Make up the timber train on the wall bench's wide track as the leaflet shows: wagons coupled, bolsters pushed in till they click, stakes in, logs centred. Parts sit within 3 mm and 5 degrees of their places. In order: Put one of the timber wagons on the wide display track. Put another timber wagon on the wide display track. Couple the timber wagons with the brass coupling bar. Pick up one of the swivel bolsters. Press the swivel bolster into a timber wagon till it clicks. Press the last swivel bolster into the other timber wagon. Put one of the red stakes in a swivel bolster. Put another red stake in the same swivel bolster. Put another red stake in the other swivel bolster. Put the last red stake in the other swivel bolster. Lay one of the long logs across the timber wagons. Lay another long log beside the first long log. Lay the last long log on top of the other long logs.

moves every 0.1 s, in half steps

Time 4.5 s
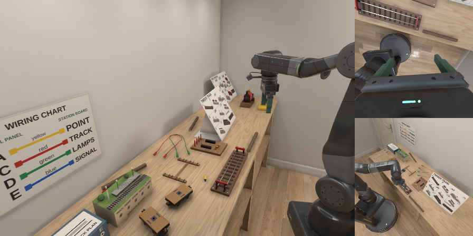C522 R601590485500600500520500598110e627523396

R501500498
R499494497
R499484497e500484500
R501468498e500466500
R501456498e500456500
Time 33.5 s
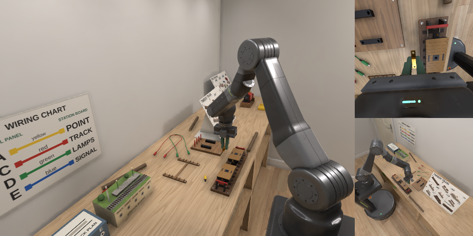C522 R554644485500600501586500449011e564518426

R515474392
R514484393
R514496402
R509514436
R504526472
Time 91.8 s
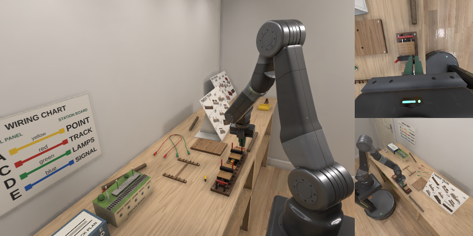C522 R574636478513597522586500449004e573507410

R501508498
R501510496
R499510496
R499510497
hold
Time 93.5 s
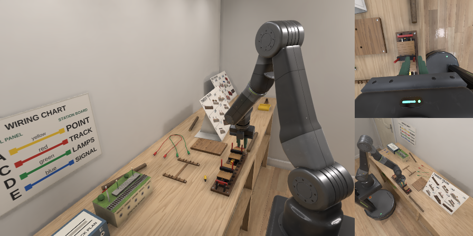C522 R573636477513597522586500449020e572507410

R453454481497502501500
R427462479495504503515
R405478481494504505500
R395492482492504504500
R392498483492506504500
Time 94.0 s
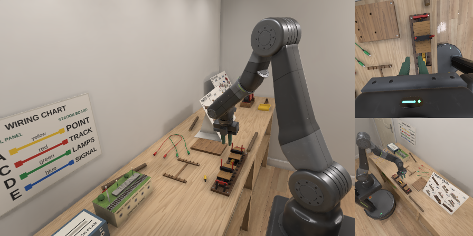C522 R550630473511598517584500446029e566505403

R394500484492506506500
R394500484492504506500
R394502484492506506500
R393504486494506506500
R393504486494504506500
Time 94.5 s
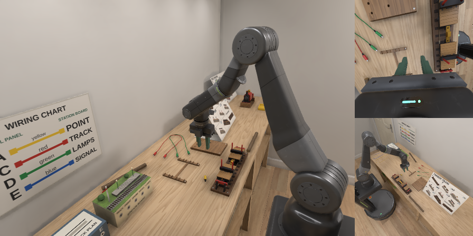C522 R520630469507599510581500441035e553510404

R394502484492504506500
R394502484492506506500
R396502484494506506500
R395502486493506508500
R393502486493506508500
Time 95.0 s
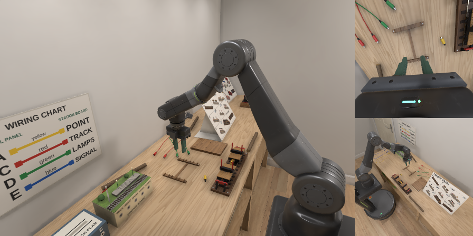C522 R491631465502600503578500437035e539518406

R393504486494504506500
R394504484494504506500
R396502484494506506500
R395502486493506508500
R395502486493504508500
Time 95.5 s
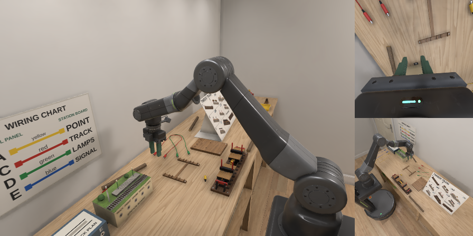C522 R461632461497600497575500433035e525529407

R393504486494504506500
R393508486494506506500
R395512486493506508500
R397520487493504508500
R400530486494504506500
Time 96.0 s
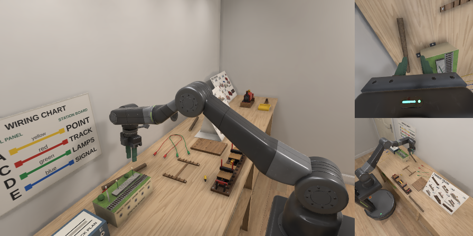C522 R432636458491599491572500430035e509548408

R412544487494504506500
R430562491496504505500
R455564497499504504500
R480552498
R498528499
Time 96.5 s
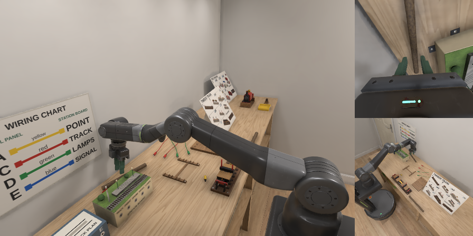C522 R418651456489599489570500428035e498571410

R503510499499500502500
hold
hold
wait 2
R504498501
hold
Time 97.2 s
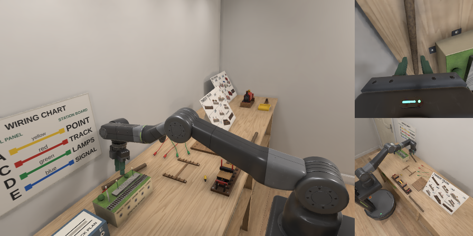C522 R418652456488599488570500428035e498571410

R504498501
hold
hold
R506502502503500499500
R511506505506500494500
R518512510512500489500
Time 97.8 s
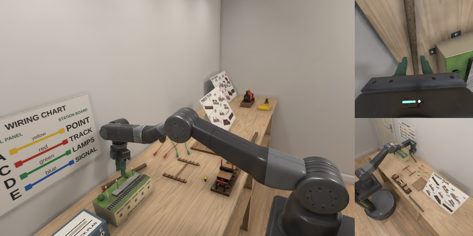C522 R419653457490599490570500428035e498572410

R521518515515498486500
R519526514513498485500
R515532511509500490500
R509528505506500495500
R506518502
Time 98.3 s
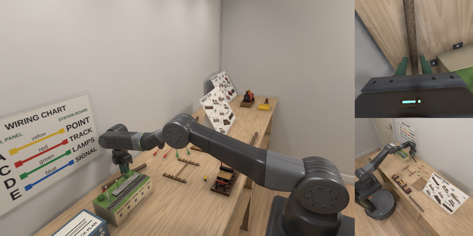C522 R423660460500600500570500429035e496577409

R503510499
hold
hold
R503498499500500500465
hold
hold
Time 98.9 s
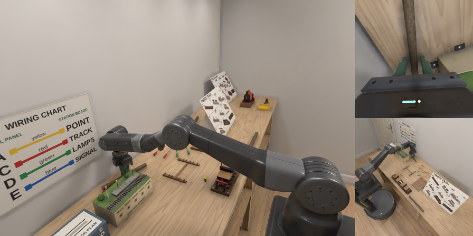C522 R423661460500600500570500429033e496578409

hold
hold
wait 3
R503480499
R503458499
R506430500
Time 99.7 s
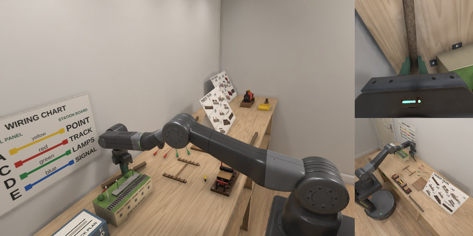C522 R423657460500600500570500429019e497575408

R511410499
R519396500
R530394499500498500500
R546400500
R559408499500498500500
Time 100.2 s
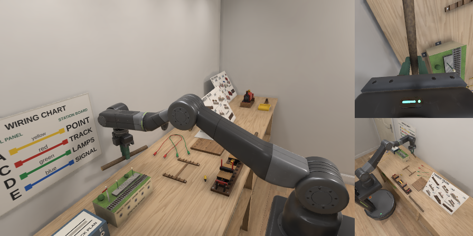C522 R430631460500600500571500429019e504556407

R575420500500496500500
R588436500500494500500
R601454500500494500500
R605470499499494497500
R609484500499494497500
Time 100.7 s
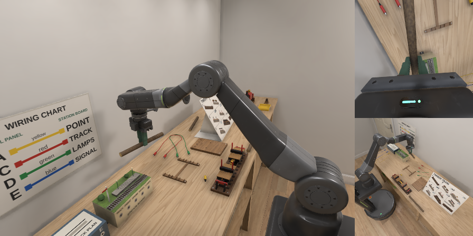C522 R454616461500600500574500433019e522530404

R609496500501494498500
R611504499500494500500
R609508498500494500500
R609510500500494500500
R609512500501494498500
